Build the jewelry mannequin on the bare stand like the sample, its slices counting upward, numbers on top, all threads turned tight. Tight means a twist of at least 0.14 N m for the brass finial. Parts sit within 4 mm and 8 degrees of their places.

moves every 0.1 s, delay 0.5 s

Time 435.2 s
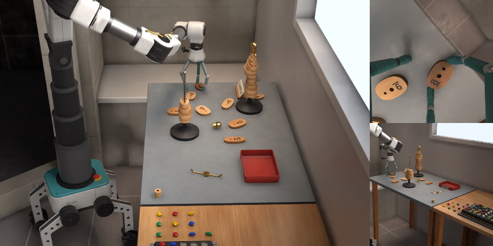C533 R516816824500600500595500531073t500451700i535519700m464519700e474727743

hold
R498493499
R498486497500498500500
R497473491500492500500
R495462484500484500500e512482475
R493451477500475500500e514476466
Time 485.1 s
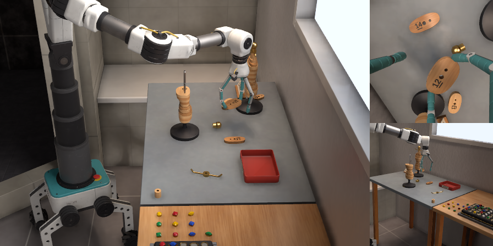C533 R556786735500600500433500574095t500440700i544524699m456525699e474701691

R456443492500474501500
R452448492500476502500
R449459492500479502500
R448472493500483501500
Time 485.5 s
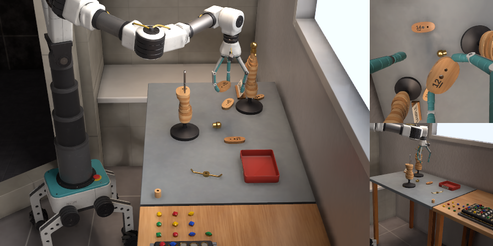C533 R545764733500600500413500549095t500440700i544524699m456525699e469691680

R450487493500487501500
R454499494500491501500
R464506495
R475507497500498501500
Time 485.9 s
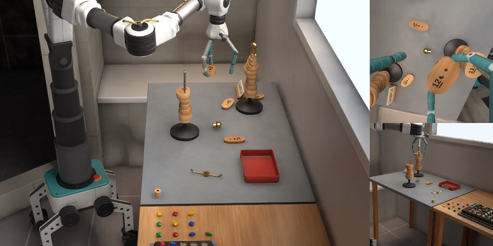C533 R529742730500600500401500516095t500440700i544524699m456525699e460682667

R486504499
hold
hold
hold
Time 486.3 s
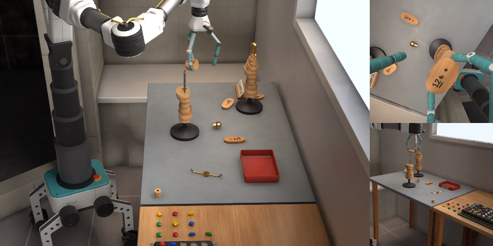C533 R514738728500600500400500502095t500440700i544524699m456525699e453680661

hold
hold
R499499501
hold
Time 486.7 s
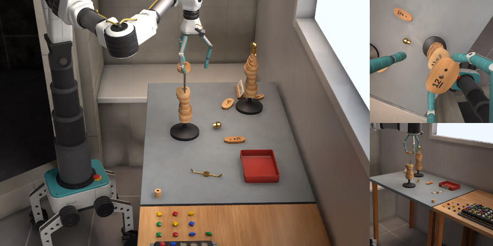C533 R507740727499600500400499500095t500440700i544524699m456525699e449680658

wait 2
R499499500
R499501501
R499502501
R499504501
R499504501
R498504500
R498504501
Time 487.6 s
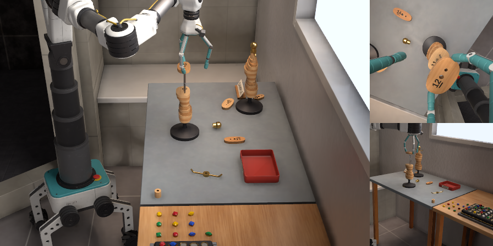C533 R508740727499600500400499500095t500440700i544524699m456525699e449680658

R498504501
R499504501
R499504501
R498503500
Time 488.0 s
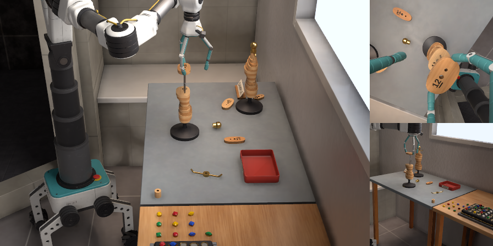C533 R508742727499600500400499500095t500440700i544524699m456525699e449680658

R498502500
hold
hold
hold
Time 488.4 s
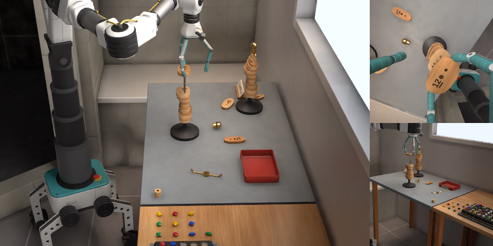C533 R508744727499600500400499500095t500440700i544524699m456525699e449680658

R498503501
R498508501501499500500
R498516501
R499521501
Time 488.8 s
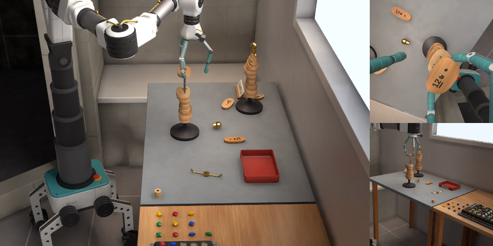C533 R508745727499600500400499500095t500440700i544524699m456525699e449680657

R499524501
R499525501
R498527501
R498528500
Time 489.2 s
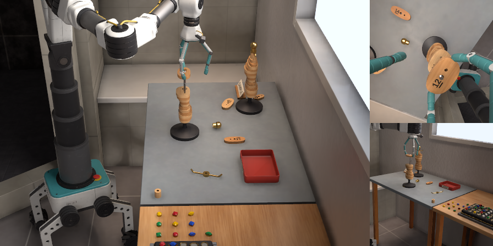C533 R508747727499600501400499499095t500440700i544524699m456525699e449681657

R498523501
R499517501
hold
hold
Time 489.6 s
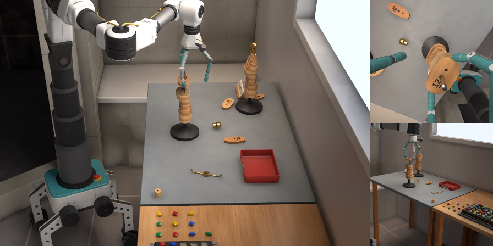C533 R508756727498600501400498499095t500440700i544524699m456525699e448682657

R499499500
hold
hold
Ri497499500m503499500
